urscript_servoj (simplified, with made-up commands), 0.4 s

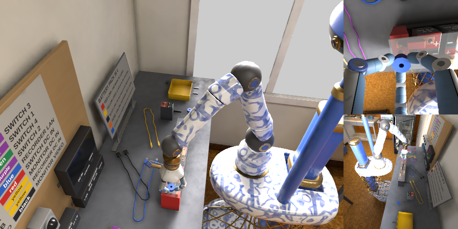R joints -19 17 14 120 -6 45 163, 384 193 151, -1 -1 -100, -60 -80 1, 25, tips 0 -20 145, 19 9 146, -17 10 146. Torso joints 557. Base. Camera 303 771 1075, 11 -73 -67, -99 -16 2
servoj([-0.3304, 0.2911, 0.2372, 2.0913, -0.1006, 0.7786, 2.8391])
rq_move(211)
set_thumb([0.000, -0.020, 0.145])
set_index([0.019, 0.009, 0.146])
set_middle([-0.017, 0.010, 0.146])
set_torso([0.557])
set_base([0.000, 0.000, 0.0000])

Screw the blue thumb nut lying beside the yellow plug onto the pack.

servoj([-0.2797, 0.2884, 0.2873, 2.0913, -0.1217, 0.7847, 2.5384])
rq_move(208)
set_thumb([0.000, -0.021, 0.146])
set_index([0.020, 0.010, 0.146])
set_middle([-0.018, 0.010, 0.146])
set_base([0.000, 0.000, 0.0002])
